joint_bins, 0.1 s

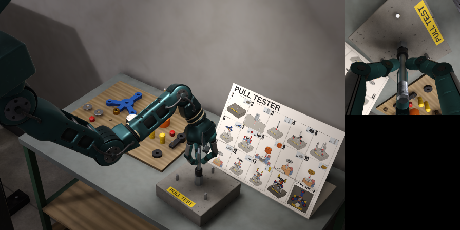R joints 25 35 78 -32 -89 -130, 525 -268 164, 0 1 -100, -15 99 1, 10, tips 0 -14 150, 12 7 151, -10 6 151. Torso joints 832. Base. Camera -562 -813 1271, 68 40 -61, 50 -87 -1

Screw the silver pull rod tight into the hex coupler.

133 123 137 155 139 86 0 128 134 125 120 124 123 135 123 123 128 128 128 128
